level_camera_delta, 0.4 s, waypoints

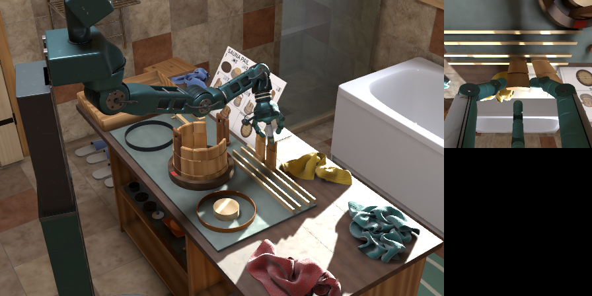R 167 1165 1786, 19 97 12, -6 -11 99, 47, tips 0 -32 153, 28 16 152, -28 16 152. Base. Camera 2184, -1 56 83, 100 1 0

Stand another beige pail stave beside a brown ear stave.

R500534499500501500467t500515500i485491500m515491500 B500500500
